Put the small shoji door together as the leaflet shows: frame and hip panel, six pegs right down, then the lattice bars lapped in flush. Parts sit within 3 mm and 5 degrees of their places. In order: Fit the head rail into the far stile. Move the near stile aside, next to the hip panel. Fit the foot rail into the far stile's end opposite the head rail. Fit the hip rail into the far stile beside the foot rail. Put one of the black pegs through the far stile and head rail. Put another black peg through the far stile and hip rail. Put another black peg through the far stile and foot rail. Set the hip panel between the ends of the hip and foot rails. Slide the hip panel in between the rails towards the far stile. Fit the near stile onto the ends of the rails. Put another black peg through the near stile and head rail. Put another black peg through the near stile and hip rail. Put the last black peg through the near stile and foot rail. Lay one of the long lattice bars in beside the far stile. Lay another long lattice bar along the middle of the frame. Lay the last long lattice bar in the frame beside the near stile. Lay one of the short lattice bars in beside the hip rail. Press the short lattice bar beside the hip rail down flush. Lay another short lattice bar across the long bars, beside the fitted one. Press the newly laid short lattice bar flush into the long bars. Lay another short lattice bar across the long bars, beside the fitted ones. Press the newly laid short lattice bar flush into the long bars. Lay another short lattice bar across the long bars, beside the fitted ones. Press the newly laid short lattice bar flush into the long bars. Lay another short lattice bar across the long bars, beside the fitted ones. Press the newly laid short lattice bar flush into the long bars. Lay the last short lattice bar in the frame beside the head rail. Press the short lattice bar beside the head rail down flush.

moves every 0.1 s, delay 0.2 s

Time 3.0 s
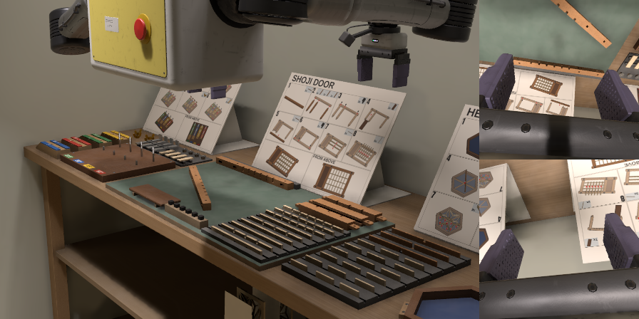C517 R583580653500600501441499581094e594534572 L483592684500600500441500581094e402553690

hold
R500497500 L500497500
R500490500e500491500 L500490500e500491500
R500482500e500482500 L500482500e500482500
R500477500e500477500 L500477500e500477500
R500479500e500478500 L500479500e500478500
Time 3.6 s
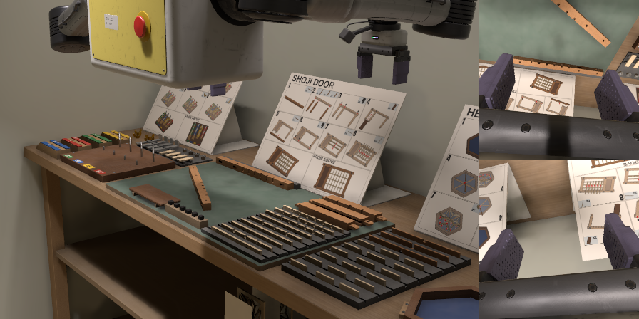C517 R583576653500600501441499581094e594530572 L483588684500600500441500581094e402550690

R500483500e500482500 L500483500e500482499
Le500490499
hold
hold
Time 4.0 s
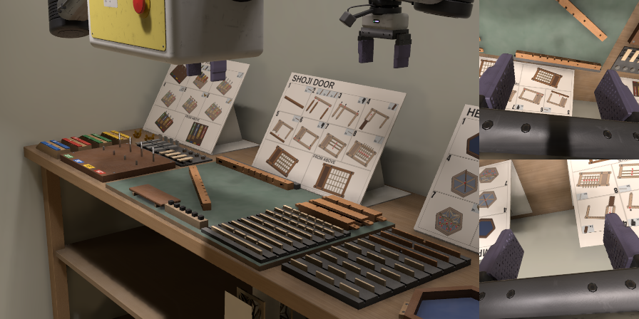C517 R584569653500600501441499581094e594523572 L483581684500600500441500581094e402542690

hold
hold
L505502495500503500460
L512505489500507500460
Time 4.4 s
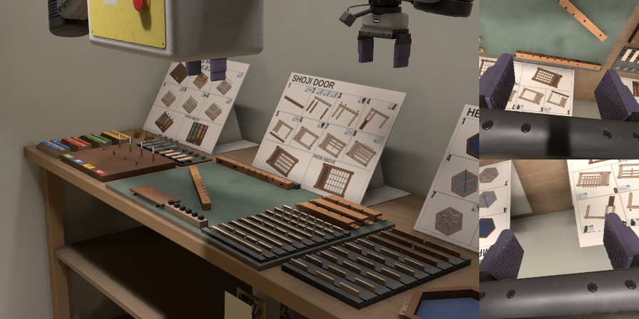C517 R584569653500600500441499581094e594523572 L483581684500600500441500581094e402543690

L521510481500513500460
L527513476500518500460e532525504
L530515472500520500460e536519507
L530514473500520500460e538519505
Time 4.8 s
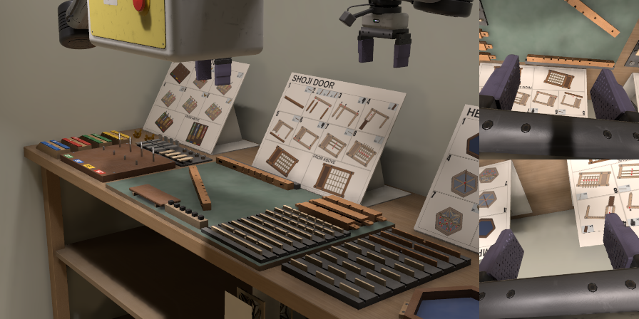C517 R583569653500600500441499581094e594523572 L490585677500600500456500590074e411552690

L531514472500520500466e539519503
L531515471500520500500e540518501
L531515472500520500500e540513502
L530515472499520500500e540514499
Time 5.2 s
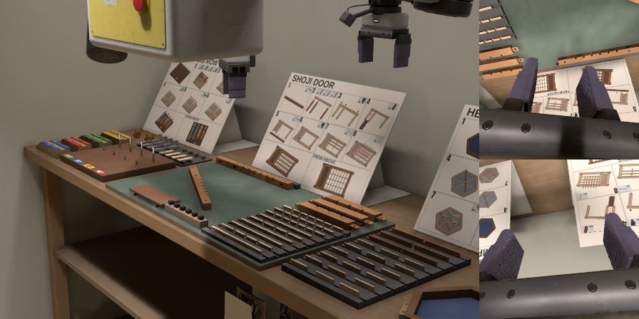C517 R584569653500600500441499581094e594523572 L503591665500600501484499599038e428560692

L530514472499520500500e539516495
L530515472500520500500e540513494
L531515472500520499500e540507496
L531515473500519499500e540508493
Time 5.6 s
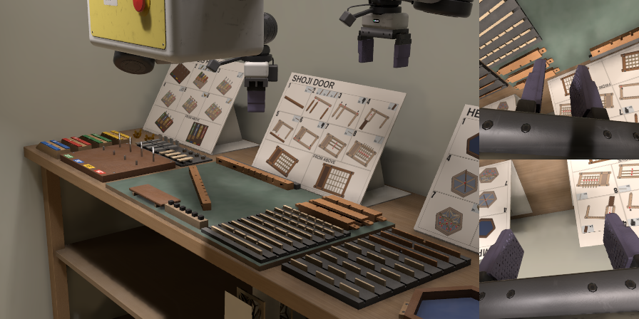C517 R583569653500600500441499581094e594523572 L516597654499600500513500599031e445565690

L530514472500519500500
L530515471500520500500
L531515472499520500500
L531514473499520500500
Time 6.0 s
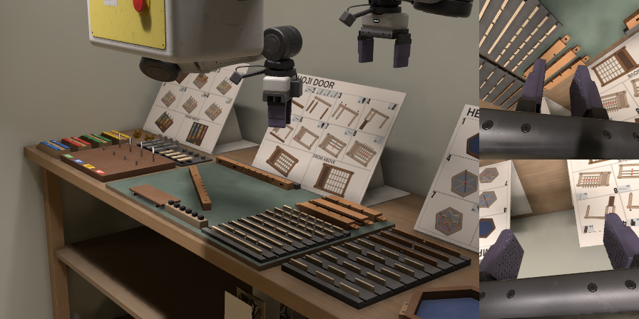C517 R584569653500600500441499581094e594524572 L529604642500600500540500591031e461569686

L530514472500520499500
L530515471500520499500
L530515472500520500500
L530514474500519500500
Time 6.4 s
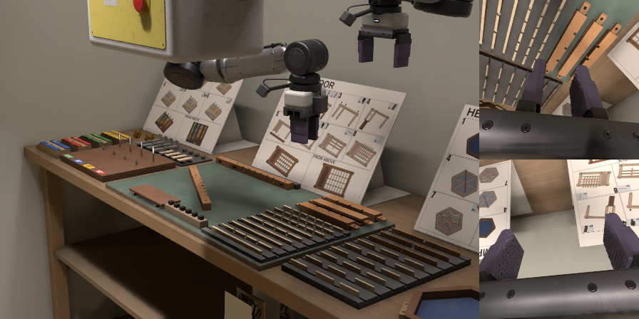C517 R584569653500600500441499581094e594523572 L542610630500600500565500576031e476572679

L524511479500515499500
L515507486500510499500
L507503493500505500500
hold
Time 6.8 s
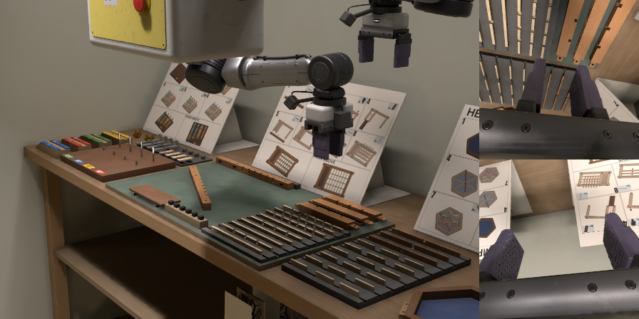C517 R584569653500600500441499581094e594523572 L552615622500600500580500560031e487573672

hold
hold
hold
R498501500501501501500
R494503501502501504500
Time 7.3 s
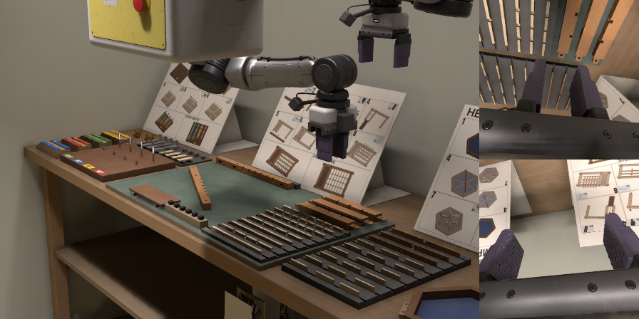C517 R584569653500600500441499581094e594524572 L552615621500600500581500559031e488573672

R490505503504502507500e501506497
R486506504505504510500e502505495
R482507505507505512500e503508492
R478507506508507515500e502514492
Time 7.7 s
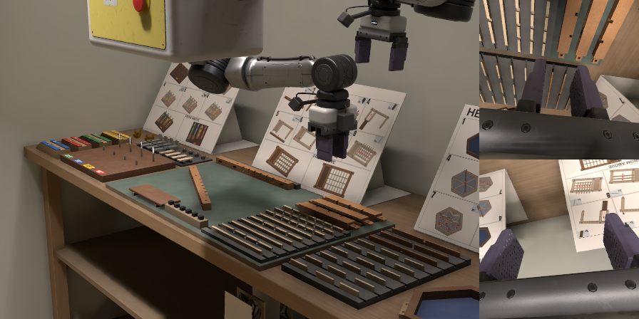C517 R580571654491599506444490582094e594525570 L552615621500600500581500559031e488573672

R475506507509509518500e503515489
R472504507510510521500e503517488
R471502507510512524500e503519486
R470497508510515528500e502522485
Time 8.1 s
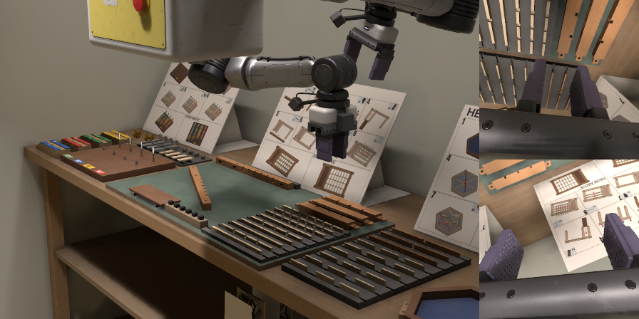C517 R570573657468593520460468586094e595531567 L552615621500600500581500559031e488573672

R471492508509517531500e502522483
R473488508508519533500e502522480
R478483507507521536500e501525479
R484479507506523538500e500526476
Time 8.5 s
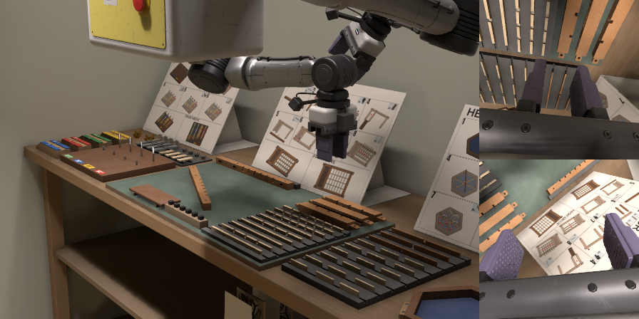C517 R557570660441569542499447585094e596540560 L552615621500600500581500559031e488573672

R492476505504525541500e498528475
R501475504502527543500e497528473
R511477501500528545500e496528471
R521480498498528547500e495527470
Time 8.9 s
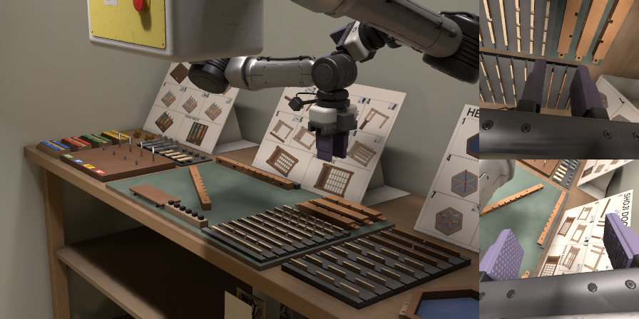C517 R554561662432528568556459572094e596551550 L552615621500600500581500559031e488573672

R531486495496529548500e493527469
R538493491494529549500e492526468
R543503486493529550500e491524467
R547513481491529550500e489523466
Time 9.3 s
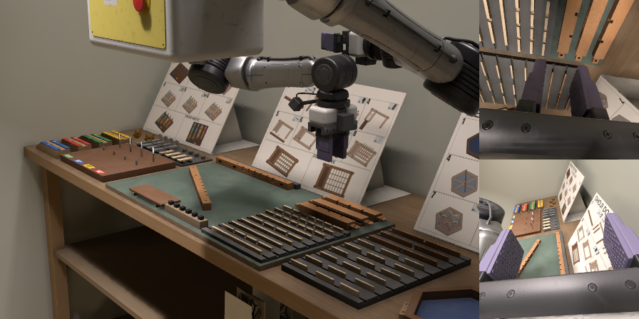C517 R565555660459494591590515541094e593561537 L552615621500600500581500559031e488573672

R547525475489529549500e488522466
R544534469488529548500e487520466
R539542463487529547500e487518466
R532549458486528545500
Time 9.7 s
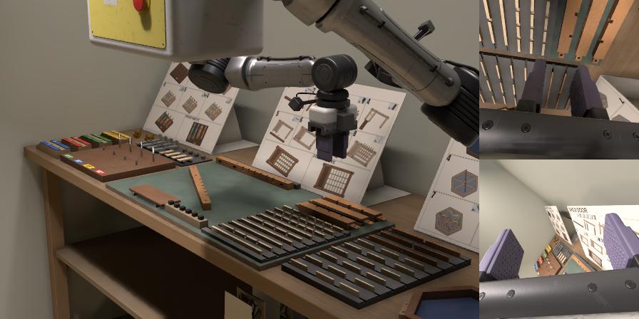C517 R584564650505496600564577499094e589569523 L552615621500600500581500559031e488573672

R524554453485527544500
R515556449484527542500
R506556445482526539500
R497554443481524536500
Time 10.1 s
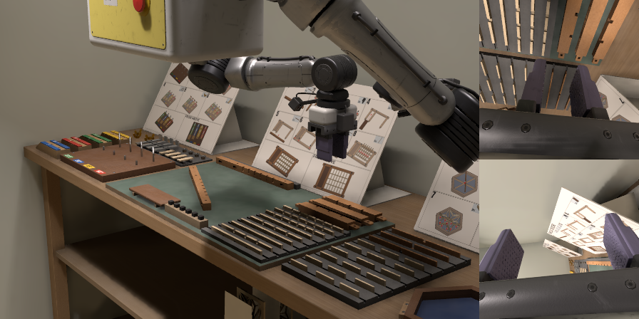C517 R595585631535531588500594467094e584575509 L552615621500600500581500559031e488573672

R489550441480523533500
R483545440480521530500
R478539441480519527500e487503475
R476532443480518524500e487503477
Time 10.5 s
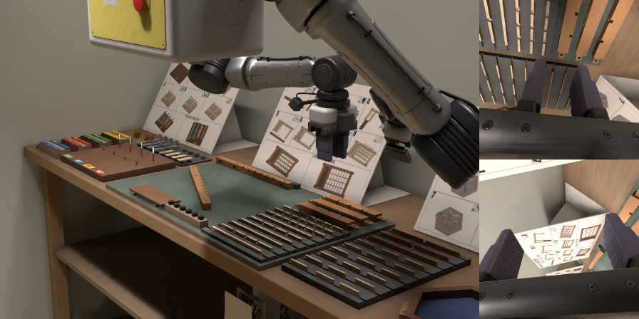C517 R591606607535570562445569453094e579576497 L552615621500600500581500559031e488573672

R474525446480516521500e489501479
R474519448481514519500e492498481
R475515452482512517500e493498483
R476510457483510514500e494498485
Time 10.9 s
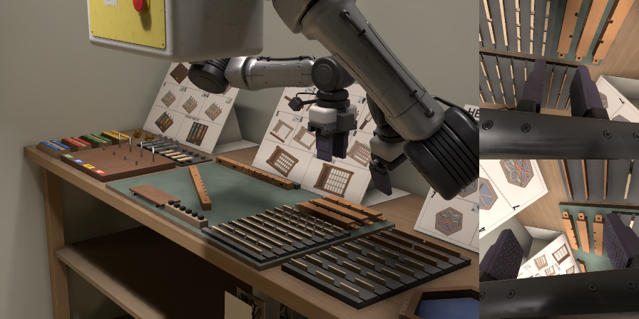C517 R581617584520592532417534455094e575576488 L552615621500600500581500559031e488573672

R479506463485508511500e494498488 L500500500
R482503469487506509500e495498490
R485502474489505508500e496499491
R489501480492504506500
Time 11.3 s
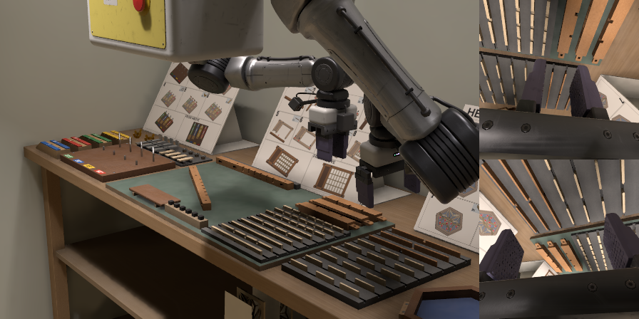C517 R571620568506599510408510461094e572575482 L552615621500600500581500559031e488572671

R492501486494502504500
R495500492496501502500
R498500497
hold
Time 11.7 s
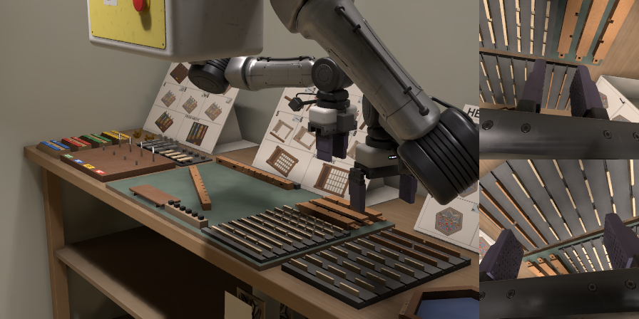C517 R568620561500600500407500464094e571575480 L552615621500600500581500559031e488573671

hold
B500504500
B500515500
B500527500
B500533501
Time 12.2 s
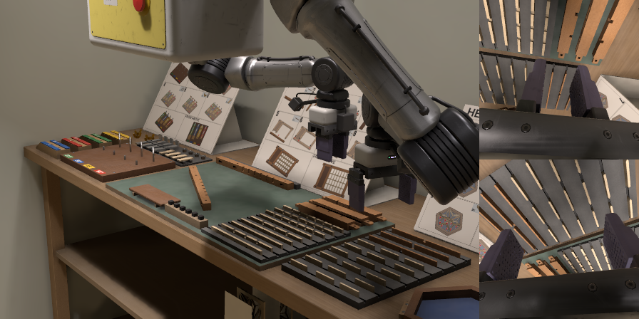C517 R567620562500600500407500464094e570575481 L552615621500600500581500559031e487573673

B500526501
hold
hold
hold
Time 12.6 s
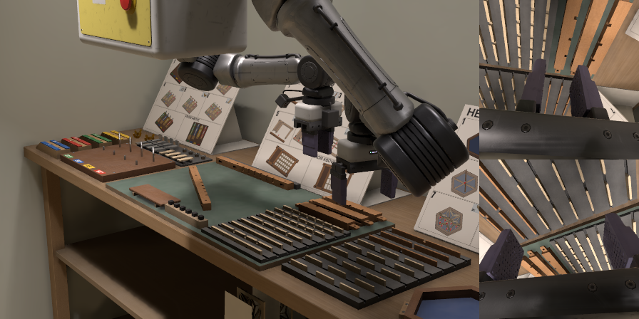C517 R560621572500600500407500464094e564575490 L544615632500600501581500559031e481573682

hold
hold
hold
hold
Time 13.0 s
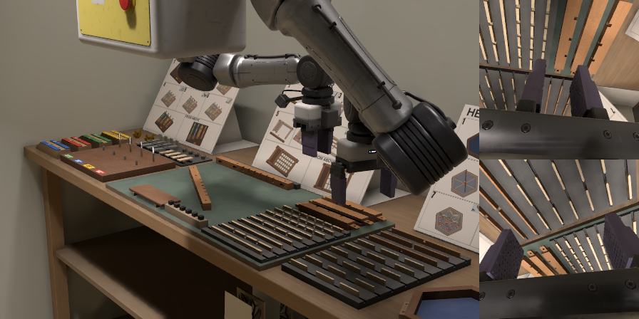C517 R561620571500600500407500464094e565575489 L545615631500600500581500559031e481573681

hold
L503508497
L508518493
L514532487
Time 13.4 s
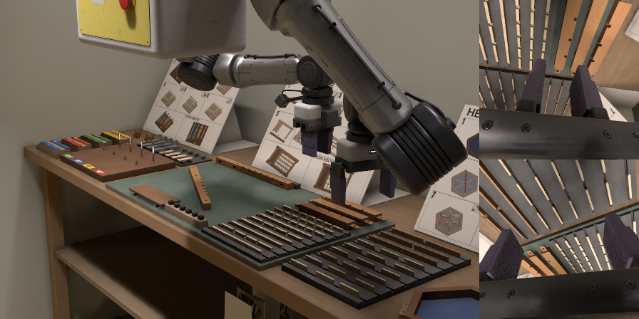C517 R561620571500600500407500464094e564575489 L545615631500600500581500559031e481573681

L518542484
L520546482
L519544483
L516535487
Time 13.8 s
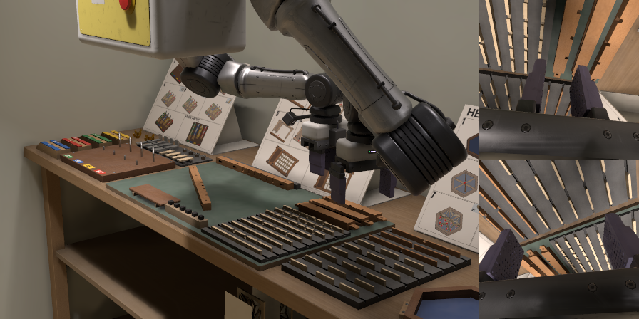C517 R561620571500600500407500464094e564575490 L551629625499600500581500559031e486578671

L511523491
L505511496
hold
hold
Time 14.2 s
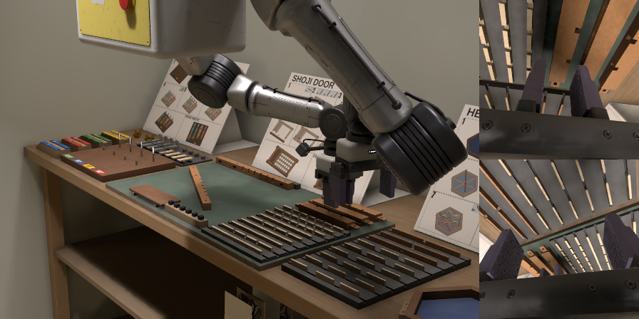C517 R561620571500600500407500464094e564575490 L557642620499600500581500559031e490580663

L501509501
L502518502
L502520501
L501515500499500499500
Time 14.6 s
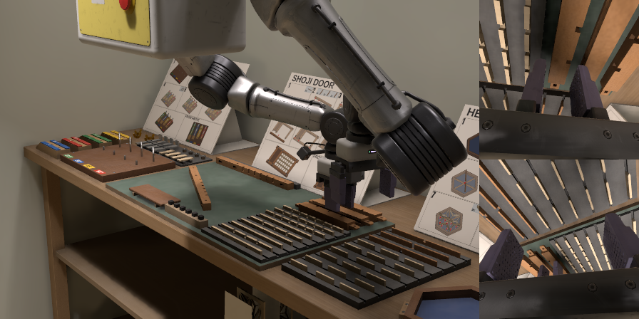C517 R561620571500600500407500464094e564575490 L557645621500600500581500559031e490581662

L500509500
hold
hold
L501500500501500500469
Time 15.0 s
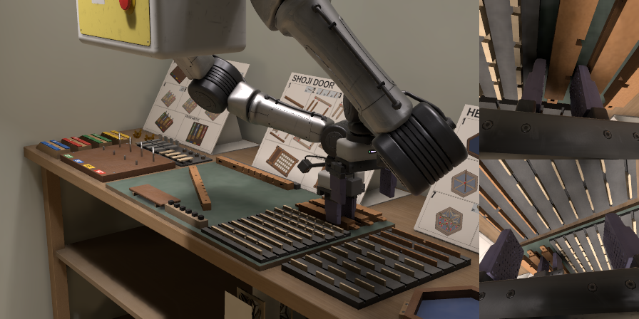C517 R561620571500600500407500464094e564575489 L558651621500600499581500559031e489582660

hold
hold
hold
hold
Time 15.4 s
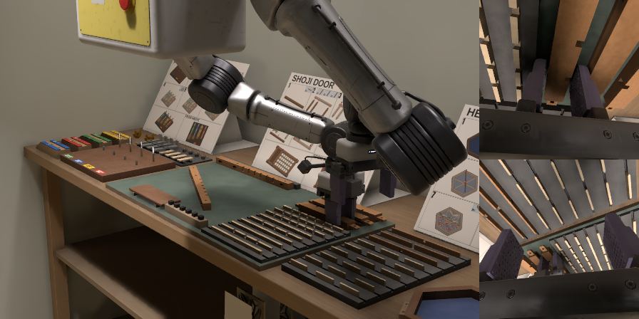C517 R561620571500600500407500464094e564575489 L558651621500600500581500559024e490582660

hold
L500499500
L500495500
L500489500
L500482501
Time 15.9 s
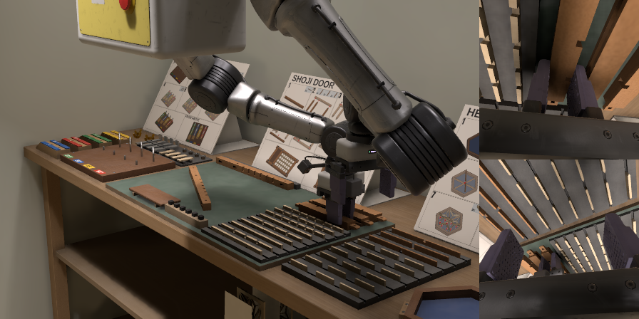C517 R561620571500600500407500464094e564575489 L558650621500600500581500559023e489582660

L498477502499499500500
L494479507499494500500
L490484514500489500500
L486489520500485501500
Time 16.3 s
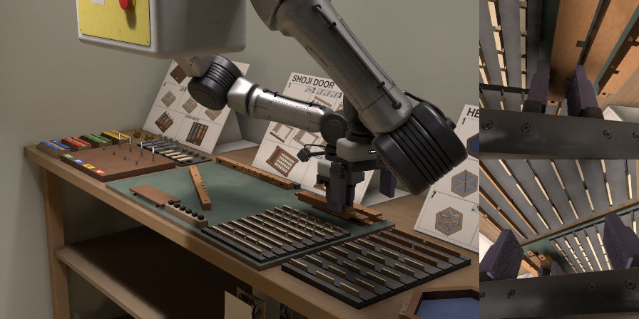C517 R561620571500600500407500464094e564575489 L557641622501600500579500562023e488580664

L484492524500482501500
L482493526500480500500
L482494526500480500500e477500518
L482495526500480500500
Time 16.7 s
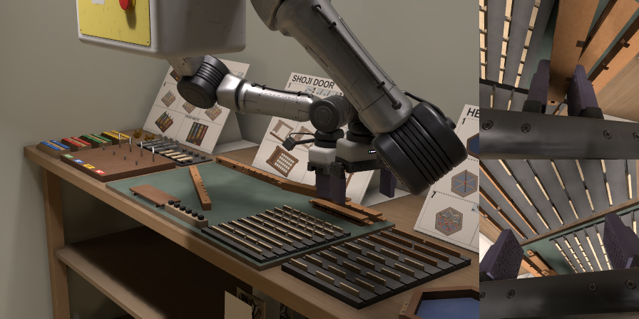C517 R561620571500600500407500464094e564575489 L550637631500600500561500579023e479581671

L483497526500480500500
L482499525500480501500
L482499525500480501500
L482500525500480500500
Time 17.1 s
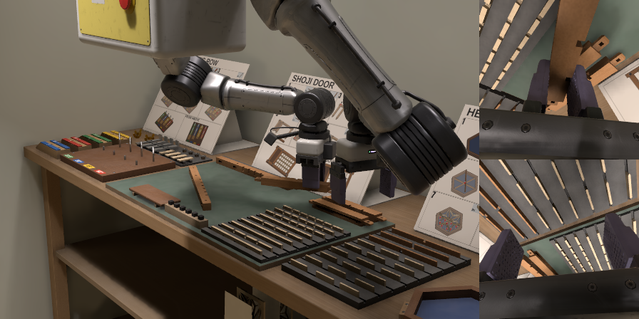C517 R561620571500600500407500464094e564575489 L543636642500600500536500593023e469581677

L482501526500480500500
L482501525500480500500
L483501526500480500500
L483501525500480500500
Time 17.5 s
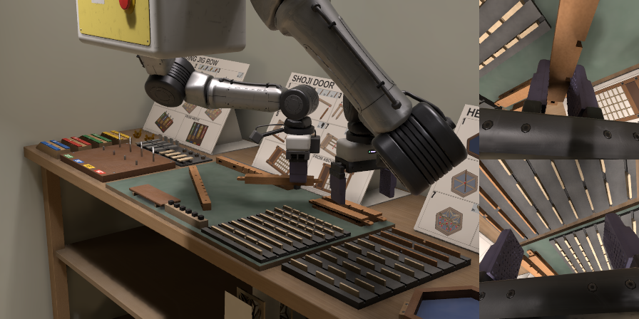C517 R561620571500600500407500464094e564575489 L535636653500600500507500600023e459582681

L482502525500480500500
L482504525500480500500
L482506526500481500500
L483507526500480500500
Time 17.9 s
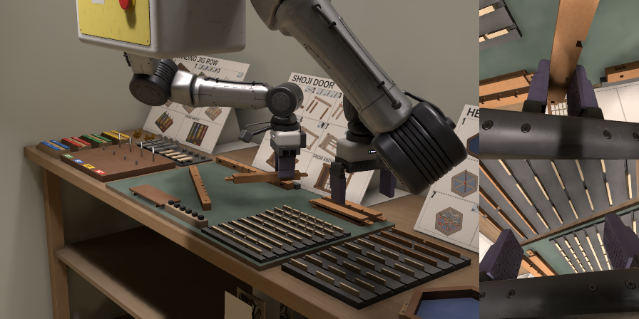C517 R561620571500600500407500464094e564575489 L528637663501600500478501598023e449582684

L483508525500480500500
L483509524500481501500
L484510522500483501500e485497504
L489514516500488500500
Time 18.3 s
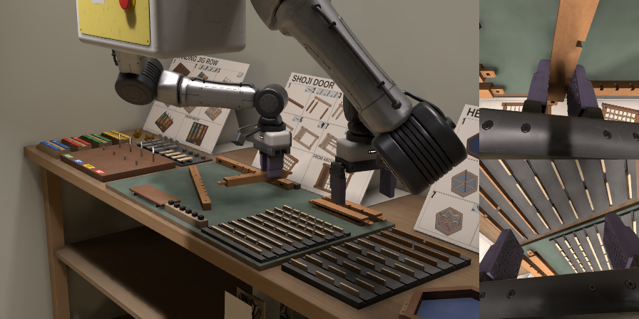C517 R561620571500600500407500464094e564575489 L521640674500600500452501587023e441581685

L495517509501494499500
L498516503501498500500
L500511500500499500500
L500506500
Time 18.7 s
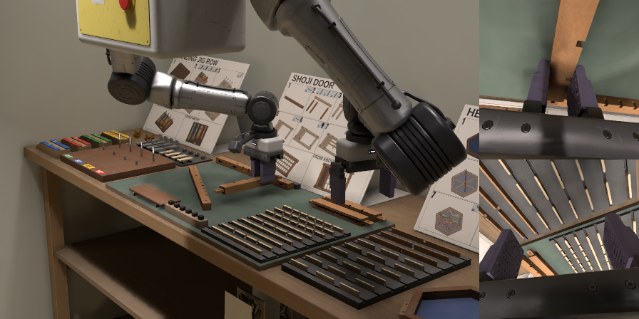C517 R561620571500600500407500464094e564575489 L518646678500600500442500581023e438582685

hold
hold
hold
hold
L501502500
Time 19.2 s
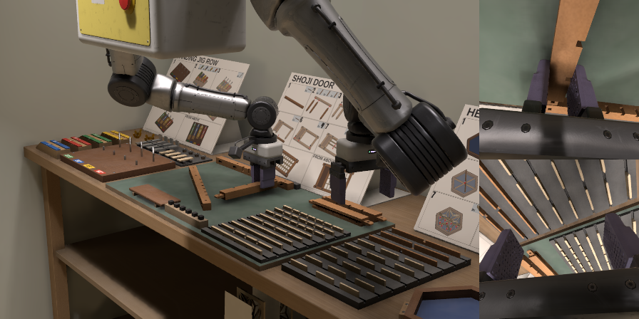C517 R561620571500600500407500464094e564575489 L518648678501600500441500581023e438582684

L502504500499500500500
L502505501
L503504502
L504503503
L505502503
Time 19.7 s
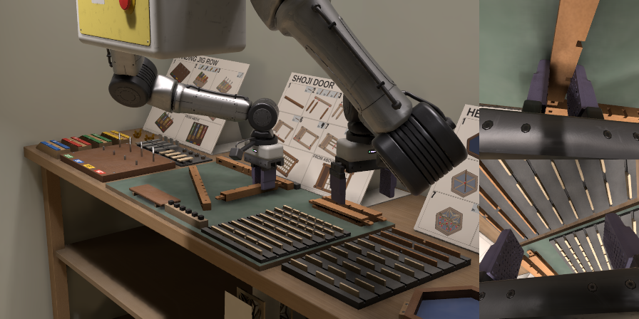C517 R561620571500600500407500464094e564575489 L518650679501600499441501581023e439583683

L505501503499500500500
L505500503
L505500504
L505500504
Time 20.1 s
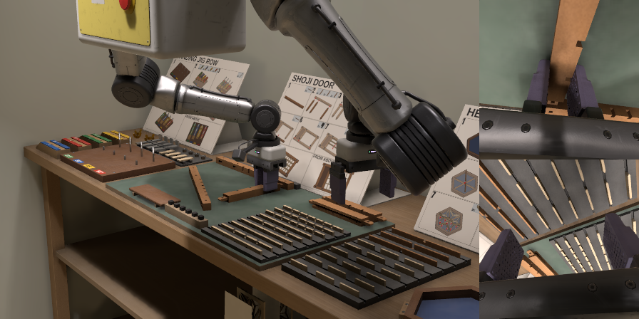C517 R561620571500600500407500464094e564575489 L520650680501600498441502581023e441583683

L505500503
L505500503
L504500504
hold
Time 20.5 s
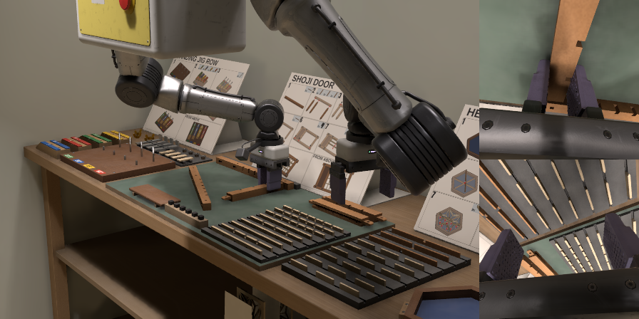C517 R561620571500600500407500464094e564575489 L522650681501600498441502581023e443583683

L501500501
hold
hold
L500500500
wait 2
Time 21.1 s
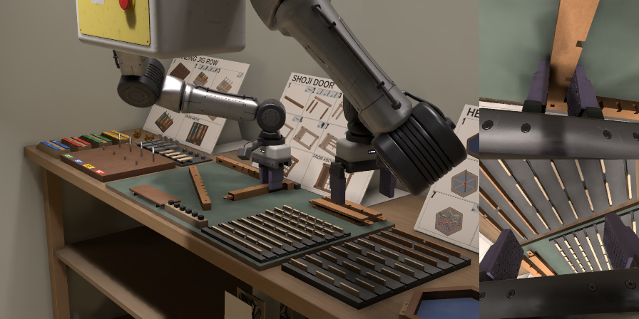C517 R561620571500600500407500464094e564575489 L523650682501600498441502581023e444583683

hold
L500500500500500500510
L500500500500500500509
hold
hold
